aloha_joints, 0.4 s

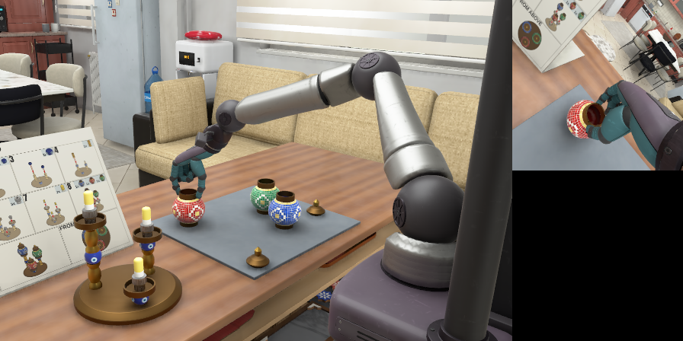R joints 42 60 57 75 -50 33 -1, 707 -61 96, 0 0 -100, 95 30 0, 26, tips 15 18 124, 15 75 125, 6 43 71, -10 40 64, -21 39 57. Torso joints 595. Base. Camera -220 772 566, 61 -73 -31, -76 -65 2
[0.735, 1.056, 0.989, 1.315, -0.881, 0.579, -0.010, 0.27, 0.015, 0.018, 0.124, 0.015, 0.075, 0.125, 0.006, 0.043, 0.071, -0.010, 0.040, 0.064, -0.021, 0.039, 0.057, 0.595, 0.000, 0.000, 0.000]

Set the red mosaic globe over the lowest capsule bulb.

[0.751, 1.015, 1.037, 1.293, -0.848, 0.652, -0.031, 0.11, 0.016, 0.035, 0.121, 0.017, 0.057, 0.122, 0.006, 0.043, 0.067, -0.009, 0.040, 0.059, -0.021, 0.039, 0.054, 0.594, 0.000, 0.000, 0.000]
